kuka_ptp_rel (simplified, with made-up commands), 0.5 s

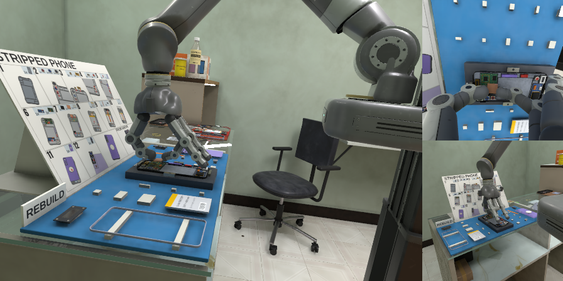R joints 4 44 34 107 -46 51 -161, 526 204 47, -7 -1 -100, -96 -26 7, 13, tips 0 -20 158, 30 116 164, 0 17 160, -30 115 165. Torso joints 906. Base. Camera 192 749 240, 34 -92 -21, -93 -37 10

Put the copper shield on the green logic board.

PTP_REL {A1 -1.25, A2 1.45, A3 -0.15, A4 -2.70, A5 -0.26, A6 1.77, A7 -0.42}
GRIP(10.4)
